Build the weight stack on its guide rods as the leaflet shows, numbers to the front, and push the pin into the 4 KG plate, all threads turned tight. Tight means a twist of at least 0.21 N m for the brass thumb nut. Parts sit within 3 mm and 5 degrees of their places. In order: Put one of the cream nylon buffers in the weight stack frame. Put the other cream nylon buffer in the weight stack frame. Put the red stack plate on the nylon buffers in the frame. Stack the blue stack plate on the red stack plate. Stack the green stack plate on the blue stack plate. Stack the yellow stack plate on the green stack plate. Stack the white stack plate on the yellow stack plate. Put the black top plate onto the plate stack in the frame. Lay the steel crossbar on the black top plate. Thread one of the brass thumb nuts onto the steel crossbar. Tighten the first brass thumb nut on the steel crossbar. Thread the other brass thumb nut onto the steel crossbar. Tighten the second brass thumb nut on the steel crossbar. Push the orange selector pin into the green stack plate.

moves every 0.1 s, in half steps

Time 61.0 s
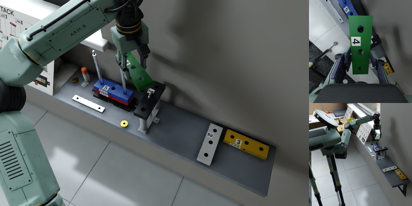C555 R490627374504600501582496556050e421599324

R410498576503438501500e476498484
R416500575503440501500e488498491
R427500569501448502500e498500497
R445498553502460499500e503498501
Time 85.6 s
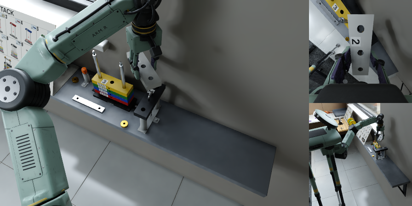C555 R497629377500600499587500549050e429606332

R398480563501438502500e468488477
R400490559501438502500e470492481
R416498550501446502500e477496485
R431504541501456502500e481500488
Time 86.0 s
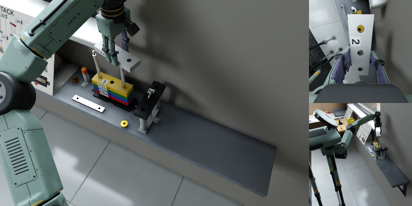C555 R477628389500600499559501581050e422604328

R450504529503468501500
R469502518503480501500
R486498508501490502500
hold
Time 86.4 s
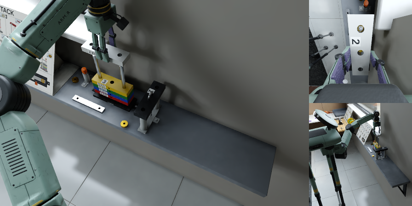C555 R469630394500600499544501590050e420605327

hold
hold
R499492498
hold
R499492498
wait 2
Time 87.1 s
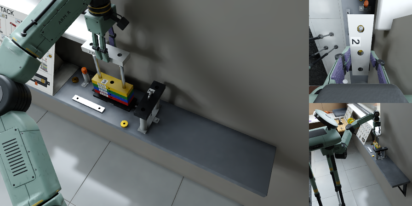C555 R469630394500600499544501590050e420605327

R499500498
R501508497
R499512498
R500512500
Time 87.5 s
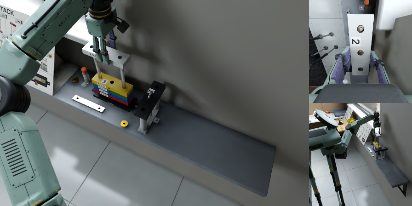C555 R469633394500600499544501590050e419606327

R500512500
R499512498
R499512498
R499510498
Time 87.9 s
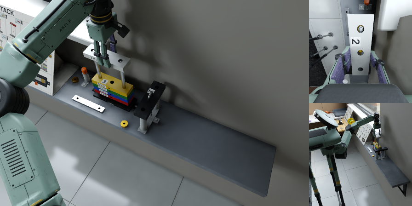C555 R469637394500600499544501590050e418609328

R501504497
hold
R501492497501500502500
hold
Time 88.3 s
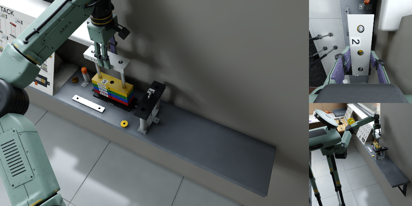C555 R469638394500600499544501590050e417609328

R499496498
R499516498e491506496
R500542500e485518497
R500562500e477530497
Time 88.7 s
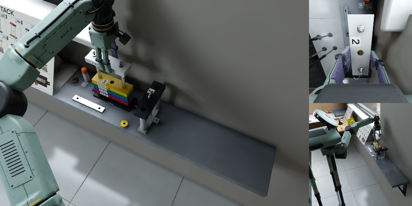C555 R469645394500600500544500590050e415611328

R499570498e477534500
R499570498e479534501
R499568498e481534500
R499554498e486526499
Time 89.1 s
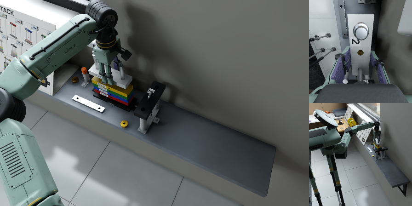C555 R469661394499600500544501590050e411619328

R499538498e490518499
R500524500e496512500
R500518500e494510497
R499506498e496504498
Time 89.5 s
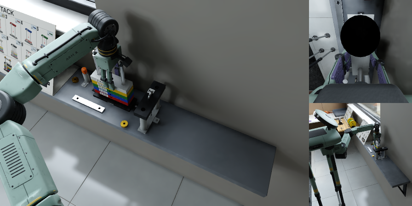C555 R469667394500600500544500590050e409623328

Re496500498
hold
hold
R500498500500500500510
R500496500
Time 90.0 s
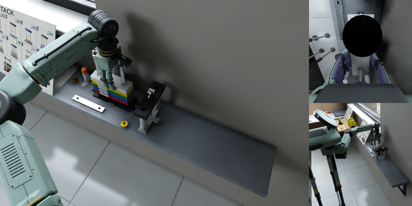C555 R469667394500600500544500590050e409623328

R500492500
R501490497
R500478496
R495464487
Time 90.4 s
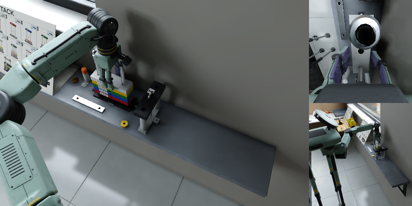C555 R469664393500600500544500590060e409622328

R481462465e475476473
R470470441
R470474429500508500500
R483478431500518500500
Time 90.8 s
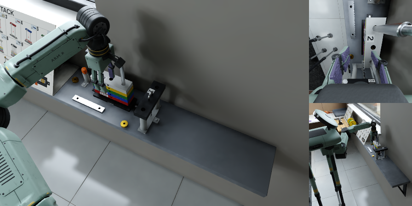C555 R464657383500600501546500589060e402618321

R503480442498536501500
R522480455498554501500e497496495
R541482467497566499500e513498511
R550482475497570499500e523486515
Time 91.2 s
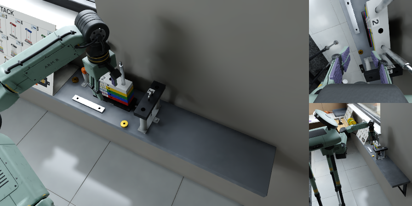C555 R468653373500600501574500568060e400618319

R558482484498570501500e533472517
R563482488500572500500e538480524
R569484492500572500500e546496535
R572488497500570500500
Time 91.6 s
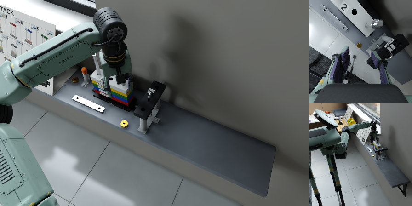C555 R481649370499600500598500522060e408614324

R578494498500570500500
R579500500500568500500
R573504501499560498500e555510535
R561508501500550500500e547504525
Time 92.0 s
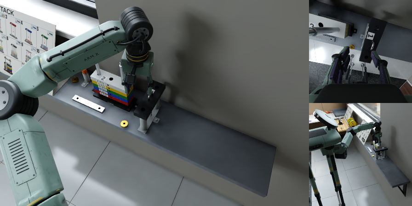C555 R497649370500600500597500474060e420617332

R544508500500536500500e533490513
R530506499500522500500e519478500
R516502500500512500500e507482496
Re501494497
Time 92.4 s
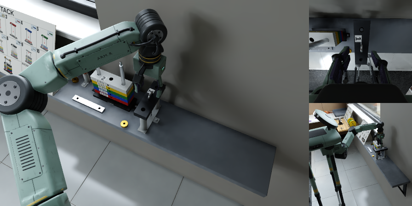C555 R504650370499600500590501456060e425614334

hold
hold
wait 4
R501502502
hold
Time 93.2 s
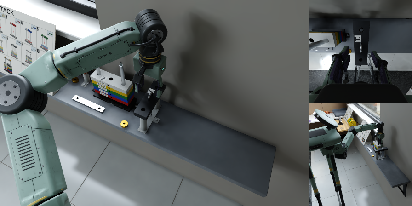C555 R504650370499600500590501456060e425614334

hold
hold
R502518499501500497500
R502538499
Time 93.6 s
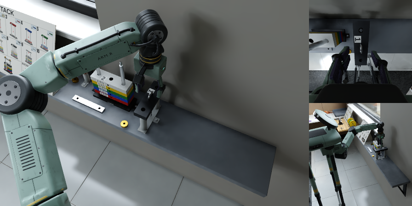C555 R504652370500600500590500456060e425615334

R502548499
R502546499
R500542500e491514501
R498534501
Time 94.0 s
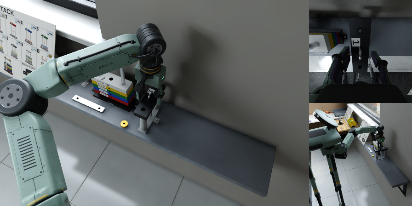C555 R504661370500600500590500456060e423619335

R500520500
hold
hold
hold
R500498500500500500479
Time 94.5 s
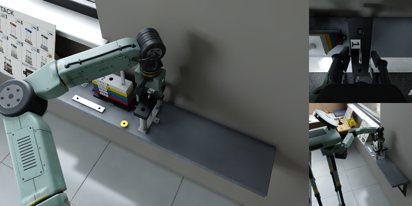C555 R504664370500600500590500456060e423620335

hold
R500500500
hold
hold
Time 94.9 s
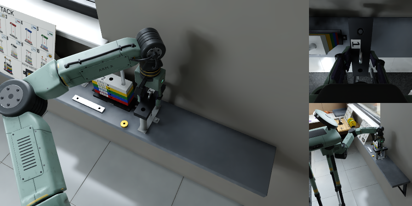C555 R504664370500600500590500456050e423620335

hold
hold
hold
R500472500
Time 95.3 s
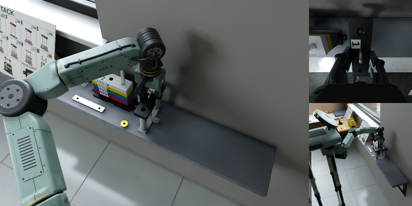C555 R504664370500600500590500456050e423620335

R498442501500496500500
R491408501500484500500
R481388500502470499500e504442479
R467378503502452499500e498430469
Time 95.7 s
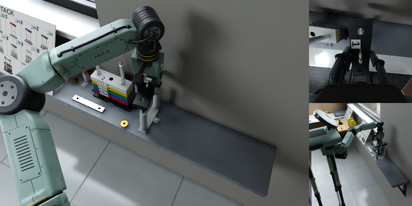C555 R502646370500600500596500470050e424613333

R455380506502440499500e494430462
R442392511500434500500e487438459
R430414518501434502500e481452460
R417450528501438502500e472470465
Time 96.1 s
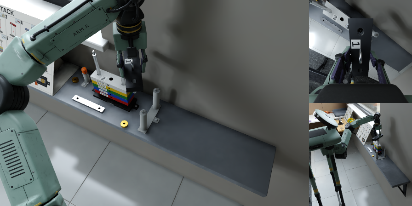C555 R488626373500600500598500518050e422600325

R412486536501442502500e464490470
R421504547500440500500e472496480
R436506554500434500500e488496488
R454504555503432501500e503494498
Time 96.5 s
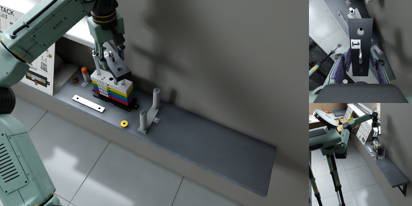C555 R473628383500600499580500560050e416599321

R466502553503434501500e514494504
R476496546501442502500e520494507
R483496538500452500500e520494507
R490494527503466501500e515494505
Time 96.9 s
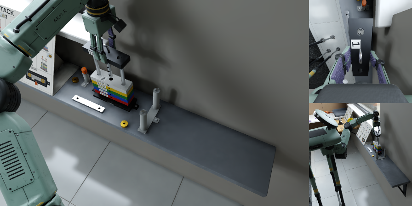C555 R468629393500600500550500587050e419598323

R493494516503478501500e508498502
R499492505e505498501
Re504498500
R502492499
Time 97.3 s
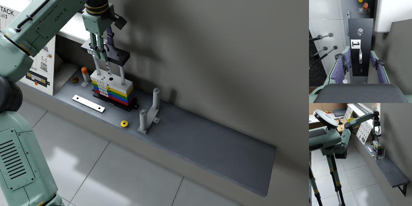C555 R468629394500600501544499590050e420598323

hold
hold
R500500500
R500508500
R500512500
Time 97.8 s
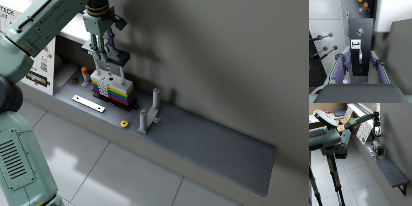C555 R468631395500600501544500590050e420599323

R502512499
R501510497
R501510497e496500498
R499510498e496500498
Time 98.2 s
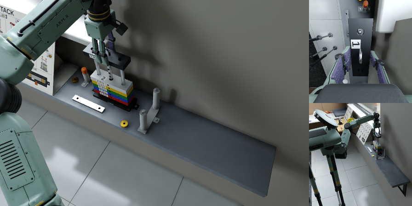C555 R468635395500600501544499590050e418601323

R499510498e496502500
Re498502501
hold
hold
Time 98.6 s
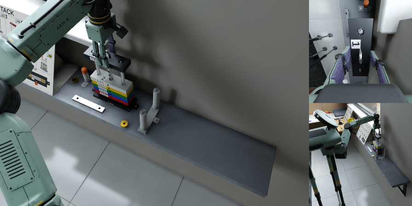C555 R468637395500600500544500590050e418602323

R500492500501500502500
hold
hold
R499520498
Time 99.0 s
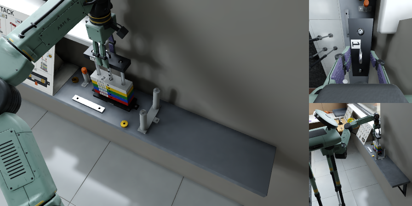C555 R468637395499600500544500590050e418601324

R499548498e482518501
R499574498e476528503
R499574498e479530503
R499566498e481528504
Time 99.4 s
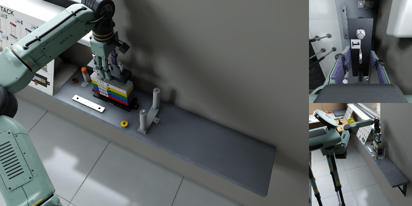C555 R468654394499600501544500590050e413607324

R500550500e488520503
R499532498e492514502
R499520498e496510500
R500504500e501502502
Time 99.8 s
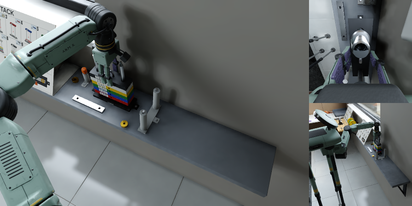C555 R468662395499600501544500590050e411611325

Re500500500
hold
hold
R499498498500500500510
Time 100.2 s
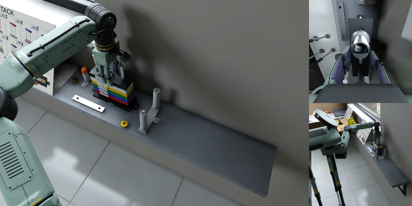C555 R468662395499600500544500590050e411612325

R499496498
R499492498
R500488500
R502468499e510482497
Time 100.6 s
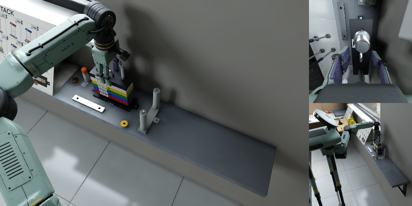C555 R468660394499600500544500590060e411611325

R501446497e512472493
R496438489e507468489
R489446477e495476484
R474462452e463500473
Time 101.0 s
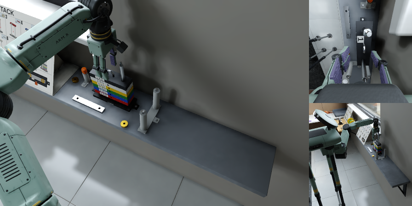C555 R466648391499600501544500590060e412605322

R462478432500500500475e441510458
R449506433
R442534446
R438566469
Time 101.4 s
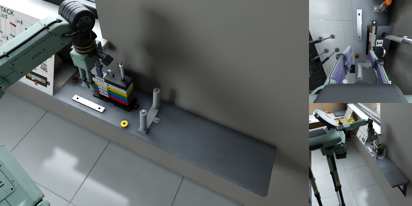C555 R455651378499600502544499590042e399608312

R437588491497498499500e450546471
R442600511e463552485
R450598522e476548495
R463584529e486544504
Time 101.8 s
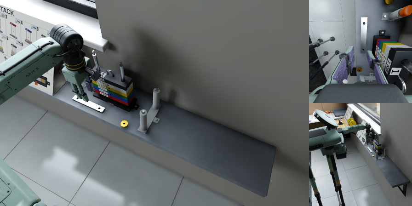C555 R444671381500600500543500590035e391619309

R472568531e494536510
R481548527500500500500e500526512
R489532520e502514508
R496516509e503506505
